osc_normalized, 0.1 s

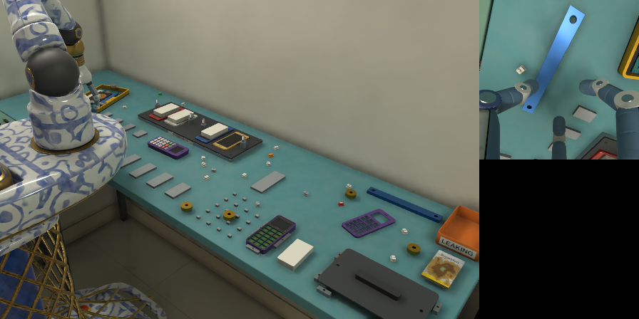R 314 327 871, 1 -1 -100, 100 -7 1, 58, tips 0 -37 147, 32 19 147, -32 19 146. Base. Camera -449 -952 1516, 67 54 -51, 63 -77 2

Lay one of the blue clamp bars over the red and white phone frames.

[-0.012, 0.005, -0.068, 0.000, -0.002, 0.011, 0.17, 0.000, 0.000, 0.000, 0.000, 0.000, 0.000, 0.000, 0.000, 0.000, 0.000, 0.000, 0.000]
